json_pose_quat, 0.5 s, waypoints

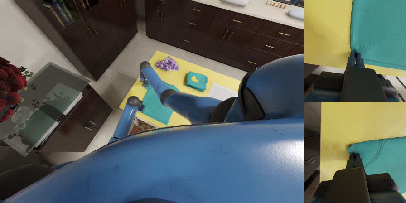R 604 -138 835, 1 0 -100, -28 -96 0, 8. L 402 -25 836, 13 -12 -98, -70 -72 0, 8. Base. Camera 85 -18 1667, 38 -13 -91, -31 -95 0
{"right": {"position": [0.604, -0.138, 0.835], "rotation": [0.002, -0.990, 0.141, -0.003], "gripper": 0.008}, "left": {"position": [0.402, -0.025, 0.836], "rotation": [0.034, 0.922, -0.376, 0.082], "gripper": 0.008}, "base": [0.000, 0.000, 0.000]}

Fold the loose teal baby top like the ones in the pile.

{"right": {"position": [0.603, -0.141, 0.830], "rotation": [-0.003, -0.990, 0.143, -0.003], "gripper": 0.005}, "left": {"position": [0.400, -0.026, 0.832], "rotation": [0.034, 0.922, -0.376, 0.081], "gripper": 0.005}}
